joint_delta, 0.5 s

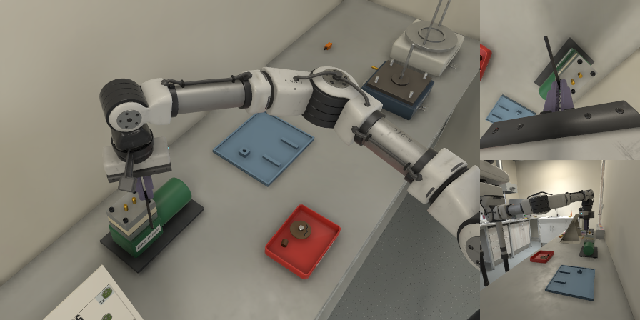R joints 18 96 -81 75 93 -101 -83, 811 195 172, -1 -1 -100, 65 76 -1, 4. Torso joints 611. Base. Camera 379 533 866, 36 -55 -75, -82 -57 3

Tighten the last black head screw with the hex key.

R506498501507499501501496 B500500500
